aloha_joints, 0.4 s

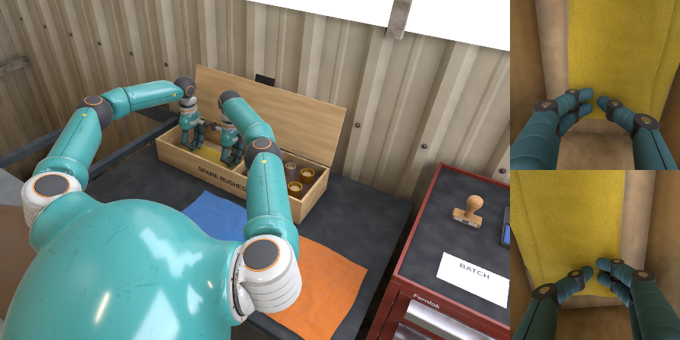R joints 124 10 -80 29 94 -86 57, 639 77 28, 5 2 -100, 98 -20 4, 3, tips 0 -11 145, 12 9 147, -12 10 147. L joints 115 55 -84 59 -81 82 -163, 675 241 27, 5 -2 -100, -98 21 -6, 4, tips 0 11 145, 12 -10 146, -12 -10 146. Torso joints 356. Base. Camera -280 -339 789, 74 27 -62, 36 -93 2
[2.009, 0.959, -1.464, 1.031, -1.418, 1.429, -2.843, 0.03, 0.000, 0.011, 0.145, 0.012, -0.010, 0.146, -0.012, -0.010, 0.146, 2.157, 0.181, -1.396, 0.504, 1.643, -1.503, 0.988, 0.02, 0.000, -0.011, 0.145, 0.012, 0.009, 0.147, -0.012, 0.010, 0.147, 0.356, 0.000, 0.000, 0.000]

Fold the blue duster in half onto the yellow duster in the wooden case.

[2.018, 0.966, -1.461, 1.038, -1.416, 1.439, -2.841, 0.15, 0.000, 0.019, 0.145, 0.012, -0.018, 0.146, -0.012, -0.018, 0.146, 2.165, 0.193, -1.391, 0.524, 1.643, -1.513, 0.998, 0.15, 0.000, -0.019, 0.146, 0.012, 0.018, 0.147, -0.012, 0.018, 0.147, 0.356, 0.000, 0.000, 0.000]
